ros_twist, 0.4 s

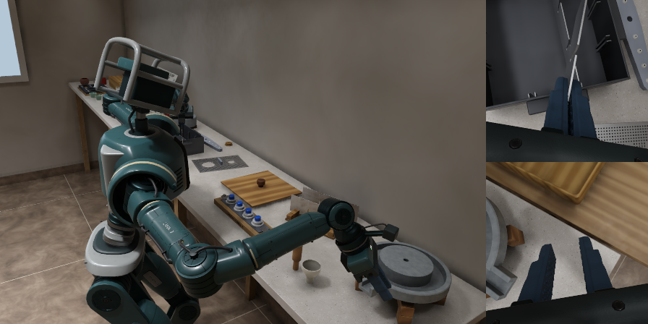R 586 -511 195, 56 -23 -79, -39 -92 -1, 27. L 133 739 173, -1 59 -80, 100 3 1, 2. Base. Camera 168 -1152 777, 13 91 -39, 99 -13 4

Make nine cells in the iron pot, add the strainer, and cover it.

right_twist: {linear: {x: 0.000, y: 0.000, z: 0.000}, angular: {x: 0.00, y: 0.00, z: 0.00}}
right_gripper: {position: 0.027}
left_twist: {linear: {x: -0.157, y: 0.176, z: -0.008}, angular: {x: -0.01, y: 0.00, z: 0.68}}
left_gripper: {position: 0.000}
cmd_vel: {linear: {x: 0.000, y: 0.000}, angular: {z: 0.000}}
